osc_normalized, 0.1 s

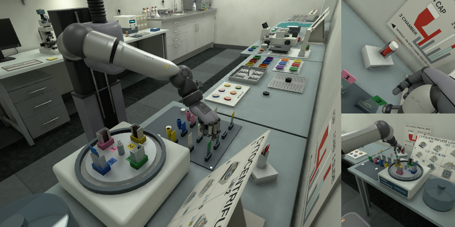R 649 -119 104, 3 -1 -100, 99 -17 3, 11, tips 13 23 105, 13 56 105, 5 36 62, -8 34 55. Base. Camera 854 -571 489, -52 67 -52, 81 59 -5

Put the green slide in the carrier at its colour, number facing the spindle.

[0.000, 0.001, -0.005, 0.000, 0.000, 0.000, 0.73, 0.000, 0.000, 0.000, 0.000, 0.000, 0.000, 0.000, 0.000, 0.000, 0.000, 0.000, 0.000, 0.000, 0.000, 0.000]
